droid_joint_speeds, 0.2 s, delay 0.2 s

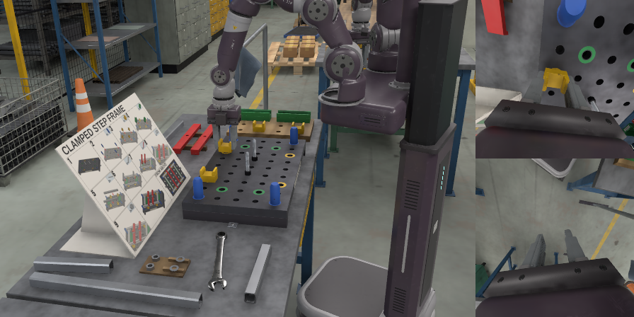R joints 48 0 20 129 0 31 0, 233 -381 180, 0 0 -100, 75 66 0, 40. L joints 23 26 30 105 1 19 88, 379 320 55, 0 0 -100, -93 -36 0, 41. Torso joints 719. Base. Camera -473 1485 643, 52 -75 -40, -83 -56 -3

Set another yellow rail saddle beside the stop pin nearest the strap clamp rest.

[0.00, 0.00, 0.00, 0.00, 0.00, 0.00, 0.00, 0.58, 0.01, 0.00, 0.01, 0.00, 0.00, -0.01, -0.01, 0.66, 0.000, 0.000, 0.000, 0.00]
